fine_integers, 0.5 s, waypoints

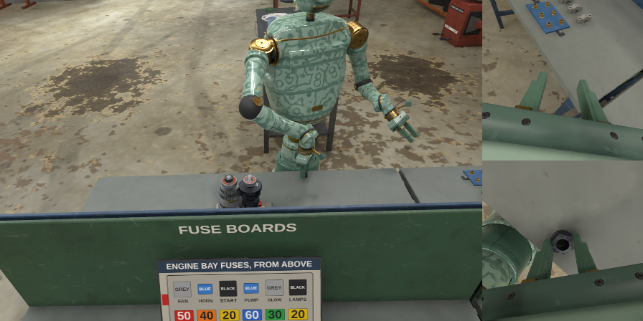R 330 -165 18, 0 0 -100, 64 -77 0, 29. L 430 333 127, 74 36 -57, 45 -89 2, 45. Base. Camera 1369 -845 1018, -75 27 -60, 38 92 -5
32982,-16520,1828,-29531,-10675,-67,2934,42975,33321,12702,-25519,-6213,-13360,4478,0,0,0

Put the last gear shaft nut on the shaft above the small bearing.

33530,-17823,7828,-29483,-10834,-131,1946,42977,33283,12711,-25514,-6160,-13334,4478,-2,1,-3
